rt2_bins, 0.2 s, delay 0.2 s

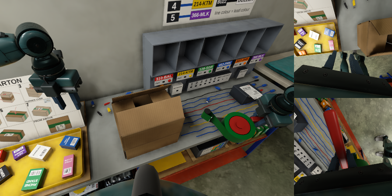R 465 -434 183, 25 -1 -97, -97 0 -25, 22. L 430 245 315, 0 -1 -100, -1 -100 1, 40. Base. Head 0 44. Camera 112 0 654, 72 0 -70, 0 -100 0

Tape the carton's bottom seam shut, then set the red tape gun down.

0 128 128 128 128 128 128 254 128 128 128 128 128 128 162 123 153 112 128 128
